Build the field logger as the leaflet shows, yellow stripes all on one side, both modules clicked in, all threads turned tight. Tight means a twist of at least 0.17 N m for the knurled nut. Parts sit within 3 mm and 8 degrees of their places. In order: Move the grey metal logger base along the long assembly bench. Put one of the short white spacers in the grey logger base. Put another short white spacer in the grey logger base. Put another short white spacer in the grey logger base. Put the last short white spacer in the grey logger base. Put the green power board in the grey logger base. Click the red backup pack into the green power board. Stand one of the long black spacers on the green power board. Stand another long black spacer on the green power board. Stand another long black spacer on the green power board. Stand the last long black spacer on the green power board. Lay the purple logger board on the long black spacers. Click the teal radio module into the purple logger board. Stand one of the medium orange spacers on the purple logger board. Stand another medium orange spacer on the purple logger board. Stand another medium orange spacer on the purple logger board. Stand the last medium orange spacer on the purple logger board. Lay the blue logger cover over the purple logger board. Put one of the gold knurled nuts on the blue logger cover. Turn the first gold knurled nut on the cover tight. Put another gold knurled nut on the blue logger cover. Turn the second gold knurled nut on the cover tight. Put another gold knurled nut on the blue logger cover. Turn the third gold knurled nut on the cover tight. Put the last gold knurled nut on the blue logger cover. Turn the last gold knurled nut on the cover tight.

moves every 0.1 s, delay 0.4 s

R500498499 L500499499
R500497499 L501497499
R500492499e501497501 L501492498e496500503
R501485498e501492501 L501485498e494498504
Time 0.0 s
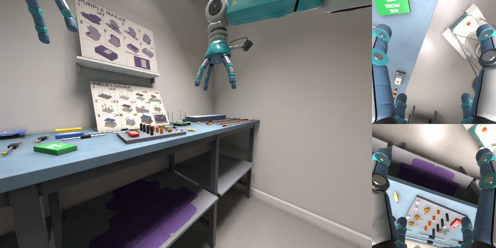C507 R525479359500600500407500464126t500427623i572500623m500572623r428500623e582438314 L433461303501600500593499537126t500573623i573500623m500427623r427500623e400422240 E478507

R501480498e501487500 L500481499e495493504
R500477499501500500500e499484500 L501478499e498489504
R500473500e498481499 L501473499e499486504
R501473499e498481499 L500472499e500485503
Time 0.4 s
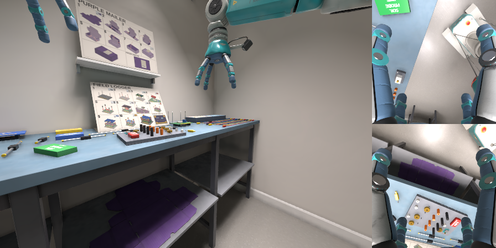C507 R525479359500600500407500464126t500427623i572500623m500572623r428500623e582440314 L433461303501600500593499537126t500573623i573500623m500427623r427500623e399424241 E478507

R501476499e499482499 L500476499e500485502
R500478499e499482500 L501479499e500485502
R500478499e499482500 L501479499e499484501
R500478499e499481500 L500478499e499483501
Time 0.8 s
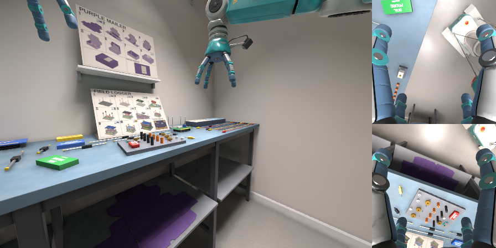C507 R525477359500600500407500463126t500427623i572500623m500572623r428500623e582442314 L433459303501600500593499537126t500573623i573500623m500427623r427500623e398428243 E478507

R501479499e499481499 L501478499e499483501
R501478499e499481499 L501479499e500484502
R500478500e499482500 L500478499e500484502
R500479500e499482500 L500479499e499484501
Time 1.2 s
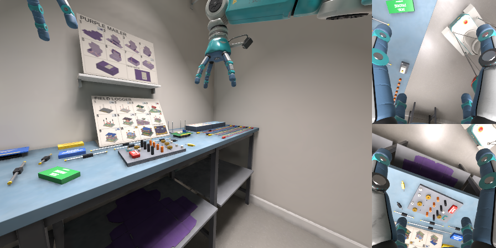C507 R525478359500600500407500463126t500427623i572500623m500572623r428500623e581443314 L433459303501600500593499537126t500573623i573500623m500427623r427500623e398431244 E478507

R500479499e499481500 L500478500e500484502
R500478499e499482500 L500478500e500484502
R500478499e499482500 L501479499e499484501
R501479499e499482500 L501480499e499485502
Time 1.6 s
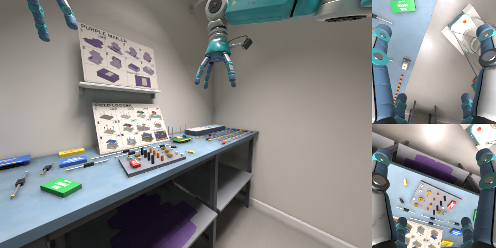C507 R525478359500600500407500464126t500427623i572500623m500572623r428500623e581444314 L432460303501600500593499537126t500573623i573500623m500427623r427500623e398433245 E478507

R501480499e500483501 L501480499e499486502
R501483499e500485501 L501483499e498487502
R500487499e501488502 L500487499e497490502
R500493499 L500493499e497497503
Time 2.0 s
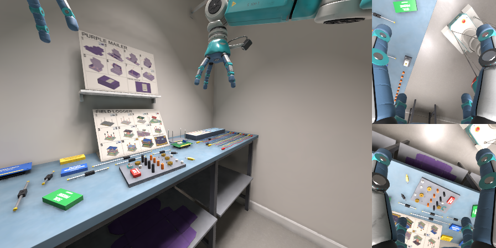C507 R525478359500600500407500463126t500427623i572500623m500572623r428500623e580445314 L432460304501600500593499537126t500573623i573500623m500427623r427500623e398435246 E478507

hold
hold
hold
hold
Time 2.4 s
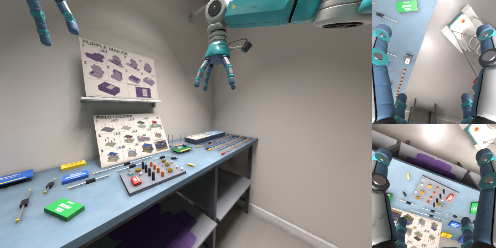C507 R525480359500600500407500463126t500427623i572500623m500572623r428500623e580446315 L432462304501600500593499537126t500573623i573500623m500427623r427500623e397437247 E478507

hold
E510512
E530538
E555568
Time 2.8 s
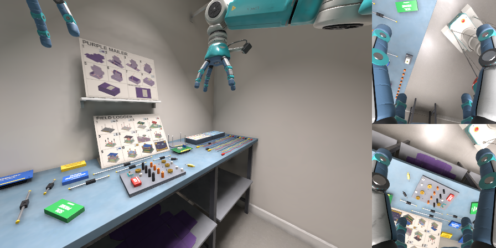C507 R525481359500600500407500463126t500427623i572500623m500572623r428500623e581446315 L432462304501600500593499537126t500573623i573500623m500427623r427500623e397437247 E478507

E571588
E572589
E555568
hold
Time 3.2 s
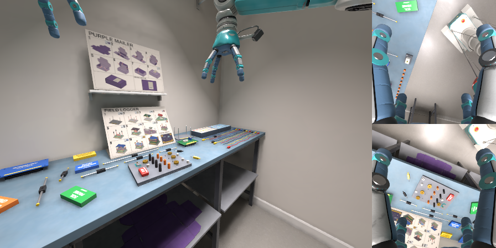C512 R534479357500600500405500470126t500427623i572500623m500572623r428500623e587444309 L438460308501600500595499530126t500573623i573500623m500427623r427500623e399435254 E482512

hold
hold
hold
hold
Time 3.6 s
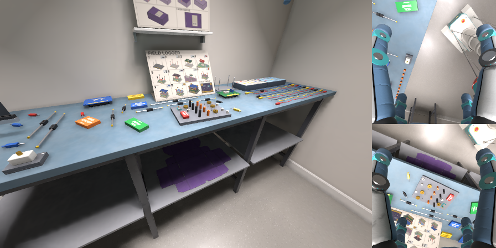C532 R570471344500600500400500498126t500427623i572500623m500572623r428500623e606436283 L463452324501600500600499502126t500573623i573500623m500427623r427500623e411427283 E498532

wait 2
E508500
E531500
E564500
E596500
E618500
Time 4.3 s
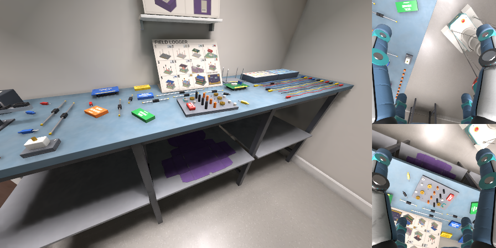C534 R573470342500600500400500501126t500427623i572500623m500572623r428500623e608435280 L466452325501600500600499500126t500573623i573500623m500427623r427500623e412427286 E500534

E624500
E612500
E585500
hold
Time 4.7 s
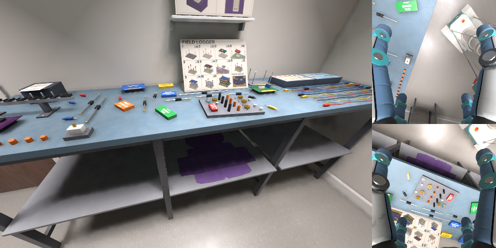C534 R596470323500600500403500523126t500427623i572500623m500572623r428500623e616435255 L488452330501600499597499477126t500573623i573500623m500427623r427500623e427427304 E513534

hold
hold
hold
hold
